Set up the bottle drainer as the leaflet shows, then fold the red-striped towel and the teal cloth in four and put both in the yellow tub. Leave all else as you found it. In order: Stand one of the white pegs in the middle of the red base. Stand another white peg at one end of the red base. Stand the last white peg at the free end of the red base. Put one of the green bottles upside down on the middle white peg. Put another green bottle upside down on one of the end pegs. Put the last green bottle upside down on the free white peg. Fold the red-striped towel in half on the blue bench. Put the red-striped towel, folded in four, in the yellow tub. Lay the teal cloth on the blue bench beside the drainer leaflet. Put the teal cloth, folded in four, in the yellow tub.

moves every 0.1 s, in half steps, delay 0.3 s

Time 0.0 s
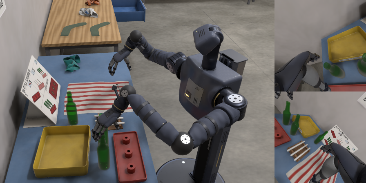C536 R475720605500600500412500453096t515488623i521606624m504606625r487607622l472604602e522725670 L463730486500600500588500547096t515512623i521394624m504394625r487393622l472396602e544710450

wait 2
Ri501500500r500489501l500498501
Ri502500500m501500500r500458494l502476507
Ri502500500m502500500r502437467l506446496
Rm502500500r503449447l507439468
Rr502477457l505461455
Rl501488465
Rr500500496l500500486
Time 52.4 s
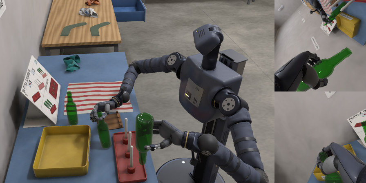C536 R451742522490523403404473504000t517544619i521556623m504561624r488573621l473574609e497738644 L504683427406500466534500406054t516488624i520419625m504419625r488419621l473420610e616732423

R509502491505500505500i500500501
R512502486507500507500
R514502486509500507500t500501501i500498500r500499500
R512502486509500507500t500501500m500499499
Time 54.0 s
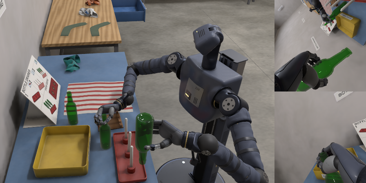C536 R456743516486533407407462500000t516543621i521555624m504555623r488567621l473573609e495739640 L504683427406500466534500406054t516488624i520419625m504419625r488419621l473420610e616732423

Rt500496500i500504500m500505500r500505500l500505500
Rt499488501i500511500m500511500r500509500l501507500
Rt499478502i500519501m500513500r500514500l500515499
Rt499471502i500524502m500524501r500517501l500520496
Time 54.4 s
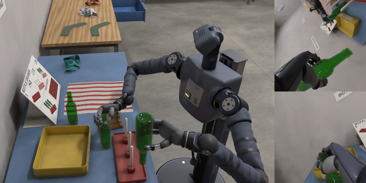C536 R456743516486533407407462500004t516540622i521557624m504559625r488571621l473576609e495738640 L504683427406500466534500406054t515488624i522419626m504419625r488419622l473420609e616732423

Rt499470502i500527501m500528501r500524501l499519493
Rt500477500i500520500r500517500l499512494
Ri500513500m500512500r500510499l500505497
Ri500505500r500500499l500502499
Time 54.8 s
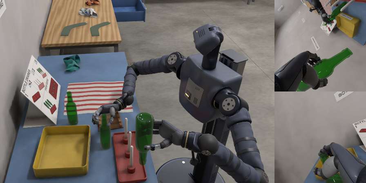C536 R456743516486533407407462500050t515515624i521580626m504580625r488588622l472595607e495738640 L504683427406500466534500406054t515488624i522419626m504419625r488419622l473420609e616732423

Rt500498500i500502500r500497499l499500500
Rr500496500l499499501
R501502512498500496500l500498501
R502506532491500489500
R504512550484500484500
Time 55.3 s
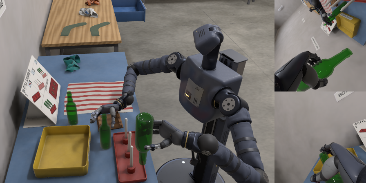C536 R456743516486533407407462500085t515497624i521597626m504597626r488600622l473600605e495738640 L504683427406500466534500406054t515488624i522419626m504419625r488419622l473420609e616732423

R505520558482500482500 Lt500476496i499513498
R503532554477500481500
R501548544475500477500
R502562534475500477500
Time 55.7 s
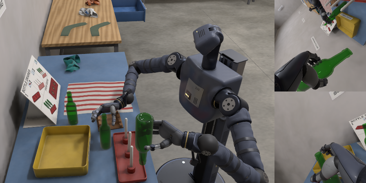C536 R457744522488528405405469503086t515496625i521597626m504597626r488598622l472598606e498738645 L504683427406500466534500406054t515488624i522419626m504419625r488419622l473420609e616732423

R501568524475500479500
R500566520479500480500
R500558518482500482500
R499538512488500487500
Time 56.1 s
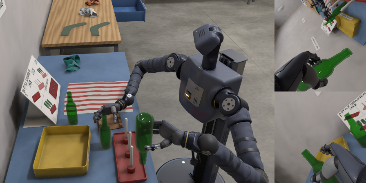C536 R457754532492512401401486507086t515496625i521597626m504597626r488598622l472598606e508743652 L504683427406500466534500406054t515488624i521419625m504419625r488419622l473420609e616732423

R500516504495500495500
hold
hold
R502500498
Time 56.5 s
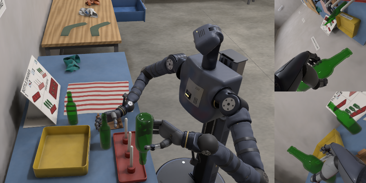C536 R457766535493500400400500507086t515496625i521597626m504597626r488598622l472598606e518753651 L504683427406500466534500406054t515488624i521419625m504419625r488419622l473420609e616732423

R502498486
R501498472
R497500462
R497500460
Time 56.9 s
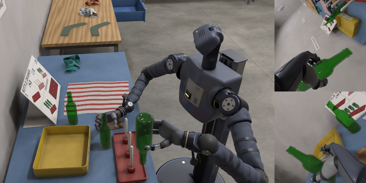C536 R457766535493500400400500507086t515496625i521597626m504597626r488598622l472598606e518753651 L504683427406500466534500406054t515488624i521419625m504419625r488419622l473420609e616732423

R497498462
R498500468
R500500480
hold
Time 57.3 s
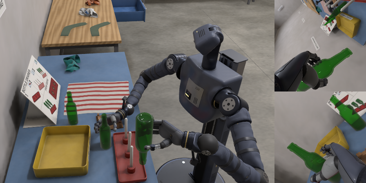C536 R457766528493500400400500507086t515496625i521597626m504597626r488598622l472598606e515756645 L504683427406500466534500406054t515488624i521419625m504419625r488419622l473420609e616732423

hold
Rt500503500i500497500m500497500r500496500l500498501
Rt500504500i500496500m500496500 Lt501476496
Rt500504500i500496500m500496500r500496500l500497501
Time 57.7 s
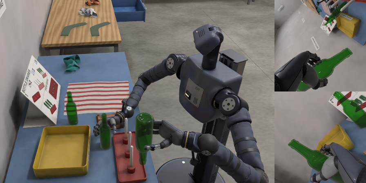C536 R457766523493500400400500507086t515496625i521597626m504597626r488598622l472598606e513758641 L504683427406500466534500406054t515488624i521419625m504419625r488419622l473420609e616732423

Rt500504500i500496500m500496500r500496500l500496502
Rt500504500i500496500m500495500r500496500
Rt500504500i500496500r500496500l500493502
Rt500504500i500497500m500495500r500495500l500491501
Rt500504500i500496500m500495500r500495500l500493501
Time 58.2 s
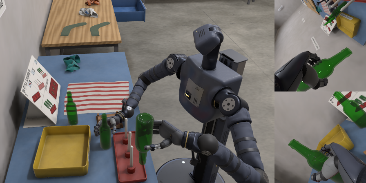C536 R457766523493500400400500507076t515501625i521592626m504592626r488593622l472594607e513758642 L504683427406500466534500406054t516488624i521419625m504419625r488419622l473420609e616732423

Rt500504500i500496500m500495500r500495500l500495500
Rt500504500i500496500m500495500r500495500l500495500
Rt500504500i500496500m500495500r500495500l500495500
Rt500504500i500496500m500495500r500495500l500495500
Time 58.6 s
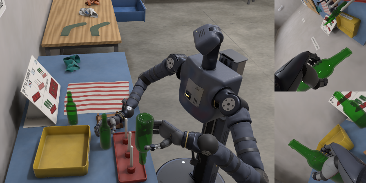C536 R457766523493500400400500507066t515506625i521588626m504586626r488587622l472585609e513758642 L504683427406500466534500406054t516488624i521419625m504419625r488419622l473420609e616732423

Rt500499500i500496500m500499500r500495500l500499500
Ri500496500r499500500
Ri500495500r500501500l500501500
Ri500495500
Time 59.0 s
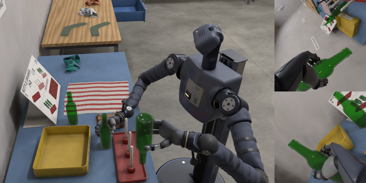C536 R457766523493500400400500507057t515509625i521582626m504581626r488581622l472580609e513758642 L504683427406500466534500406054t516488624i521419625m504419625r488419622l473420609e616732423

Rt500509499i500496499m500497499r500499500l500499500
Rt501518499i500493499m500494499r500498500
Rt501525497i500489498m500493498r500497499
Rr500497499l500498500
Rt501524496i500486498m500491498
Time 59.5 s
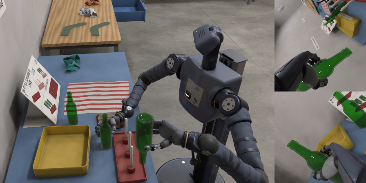C536 R457766523493500400400500507056t515508625i521578626m504580626r488581622l472580609e513758642 L504683427406500466534500406054t516488624i521419625m504419625r488419622l473420609e616732423

Rr500497500
Rm500492499l500498500
R500496500
R500478500 Lt499476496
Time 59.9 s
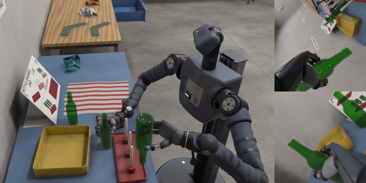C536 R457766523493500400400500507053t516511624i521578625m504579625r487580621l472579609e513758642 L504683427406500466534500406054t516488624i521419625m504419625r488419622l473420609e616732423

R500456502
R500432502r500497500l501498500
R498416500502500504500
R492418499508496519500
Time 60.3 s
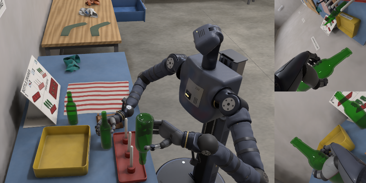C536 R457763523493500400400500507051t515512624i521578625m504578625r487579621l472578609e512757642 L504683427406500466534500406054t516488624i521419625m504419625r488419622l473420609e616732423

R486430498514492535500
R480448498520490546500
R476462499522490552500
R476466499525488553500
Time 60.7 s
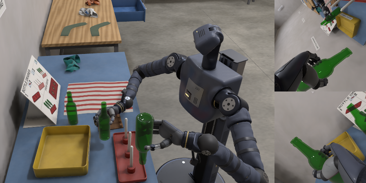C536 R456746523494504400401490505051t516512624i521578625m504578625r487578622l473577609e505747645 L504683427406500466534500406054t516488624i521419625m504419625r488419622l473420609e616732423

R477466497525488553500
R479468496522490552500
R481470496520490548500
R483472496519492542500
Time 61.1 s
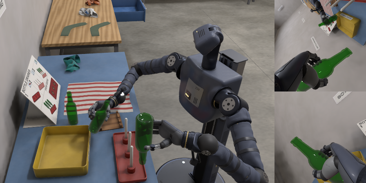C536 R451738522498520402412453492051t516512624i521578625m504578625r487578622l473577609e501742645 L504683427406500466534500406054t516488624i521419625m504419625r488419622l473420609e616732423

R482478500517494538500t499523497r501497499l499499500
R484478500515494536500
R484478500517492542500
R480468498522490550500r500498500l500498500
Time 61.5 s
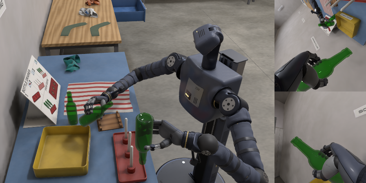C536 R446732521496534406435428477051t516512624i521577625m504577625r487578622l473577609e502748640 L504683427406500466534500406054t516488624i521419625m504419625r488419622l473420609e616732423

R479468496523488554500
R479466496523488556500
R481468496525490553500
R481466496525490553500
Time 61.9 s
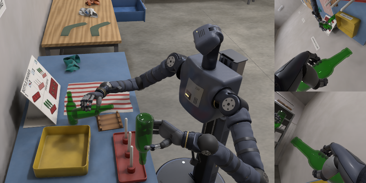C536 R442728521489545411464415462051t516511624i521577625m504577625r488578621l472576609e504758629 L504683427406500466534500406054t516488624i521419625m504419625r488419622l473420609e616732423

R481468496525490555500
R479470496525490555500
R481470496525490553500
R483470496525490553500
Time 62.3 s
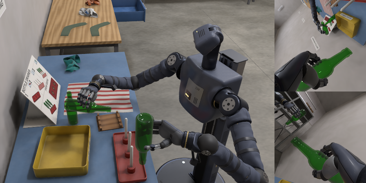C536 R437721520475553419504417445051t516511624i521577625m504577625r488578621l472576609e496753622 L504683427406500466534500406054t516488624i521419625m504419625r488419622l473420609e616732423

R491472495525492553500
R503472492527498553500
R521476487527506553500e484464518
R538480485526512551500e491470527
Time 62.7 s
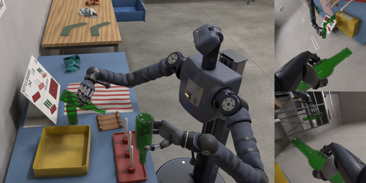C536 R432715519459553426540438433051t516511624i521577625m504577625r488578621l472576609e488745618 L504683427406500465535500406054t516488624i521419625m504419625r488419622l473420609e616732423

R556488481524520547500t498524496l501498500e499482524
R572492477518528544500e503496510
R583498474513532539500e504516485
R589502473510534531500e505534455
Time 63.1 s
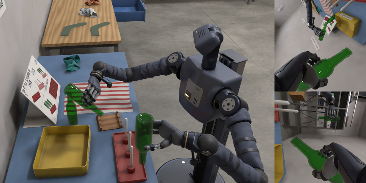C536 R436711516435546440554472420051t516511624i521577625m504577625r488578621l472576609e485738620 L504683427406500466534500406054t516488624i521419625m504419625r488419622l473420609e616732423

R591502473505536528500e505544427
R597504472503542528500e509548396
R605506471503546528500e518546367
R609506468503548528500
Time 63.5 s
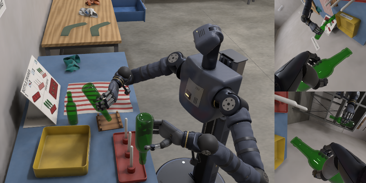C536 R454710511412530463537493407051t516511624i521577625m504577625r488578621l473576609e486741617 L504683427406500466534500406054t516488624i521419625m504419625r488419622l473420609e616732423

R609506468503548528500 Lt498476496m500508498
R592506475503540522500
R566506482502528516500
R537502489503518510500
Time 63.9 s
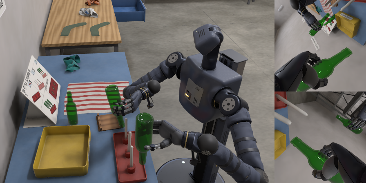C536 R477711506401511495504499400051t516511624i521577625m504577625r488578621l473576609e490750590 L504683427406500465535500406054t516488624i521419625m504419625r488419622l473420609e616732423

R514500496
hold
hold
R502510498506500503500
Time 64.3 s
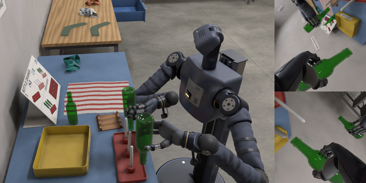C536 R489712504401500514486499401051t516511624i521577625m504577625r488578621l473576609e496751570 L504683427406500465535500406054t515488624i521419625m504419625r488419622l473420609e616732423

R503518496509500509500
R502522498509498509500
R502524498507498507500
R502524500504500503500
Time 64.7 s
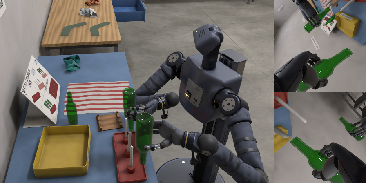C536 R489713503401498514486502401051t516511624i521577625m504577625r488578621l473576609e496751570 L504683427406500466534500406054t515488624i521419625m504419625r488419622l473420609e616732423

R500524500t497524496m501494498l500499500
R500522500
R500522502
R500514502
